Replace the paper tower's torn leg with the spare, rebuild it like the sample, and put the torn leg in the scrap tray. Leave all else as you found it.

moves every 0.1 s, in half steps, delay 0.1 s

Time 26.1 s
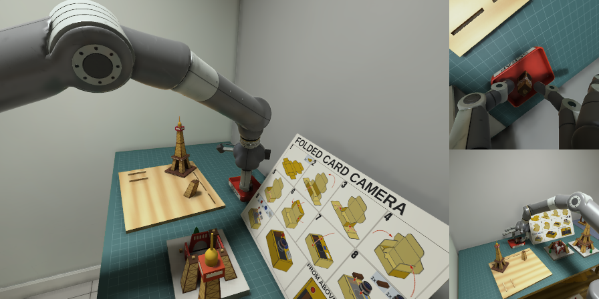C525 R526607426507594533521466592037t500469676i530624658m500529678r470625657e455504341

R494466491
R488458487500498500500t500498500m500502500
R473458484500486500500i500502498
R459462482498470500500t500498500m500502500
R452470484498448500500
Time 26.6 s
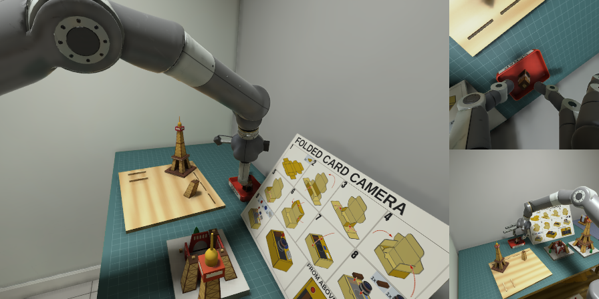C525 R523598423506594534516466593040t500467676i530623659m500530678r470625657e453496337

R451478488498432502500e512506472
R451486490498424502500
R449490490500422502500
R447492491500422502500i500503497
R448494494498422502500
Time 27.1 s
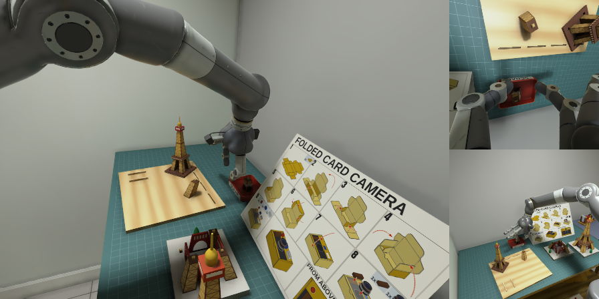C525 R509592419486594530459467585041t500466676i530623659m500531678r470625657e454495331

R448496496498422500500
R446498495498422500500
R446496493498422500500
R448500494498424502500
R450508494498428502500
